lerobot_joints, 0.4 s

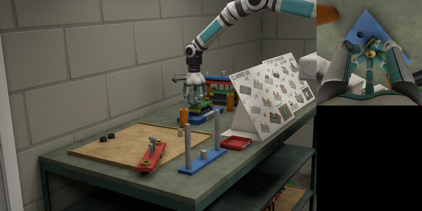R joints 5 68 61 0 51 94, 738 -55 94, -1 0 -100, -15 -99 0, 24, tips 0 -22 145, 21 -11 145, 9 19 144, -8 14 143, -14 -4 142. Torso joints 863. Base. Camera -249 1588 544, 58 -78 -23, -81 -59 -4
{"j1.pos": 4.7, "j2.pos": 67.6, "j3.pos": 61.2, "j4.pos": 0.0, "j5.pos": 51.5, "j6.pos": 93.8, "grip.pos": 15, "thumb_x.pos": 0.0, "thumb_y.pos": -22.4, "thumb_z.pos": 145.4, "index_x.pos": 21.2, "index_y.pos": -10.9, "index_z.pos": 145.2, "middle_x.pos": 9.5, "middle_y.pos": 18.7, "middle_z.pos": 144.4, "ring_x.pos": -8.3, "ring_y.pos": 13.9, "ring_z.pos": 142.7, "little_x.pos": -13.9, "little_y.pos": -4.5, "little_z.pos": 141.7, "t1.pos": 863.2, "forward.pos": 0.0, "left.pos": 0.0, "turn_left.pos": 0.0}

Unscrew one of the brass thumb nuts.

{"j1.pos": 4.6, "j2.pos": 67.8, "j3.pos": 61.0, "j4.pos": 0.5, "j5.pos": 51.1, "j6.pos": 143.1, "grip.pos": 5, "thumb_x.pos": 0.0, "thumb_y.pos": -22.7, "thumb_z.pos": 144.9, "index_x.pos": 21.0, "index_y.pos": -10.8, "index_z.pos": 145.2, "middle_x.pos": 8.5, "middle_y.pos": 15.2, "middle_z.pos": 143.4, "ring_x.pos": -4.1, "ring_y.pos": 8.6, "ring_z.pos": 139.5, "little_x.pos": -6.4, "little_y.pos": -6.3, "little_z.pos": 138.5, "t1.pos": 862.9, "forward.pos": 0.2, "left.pos": 0.0, "turn_left.pos": 0.0}
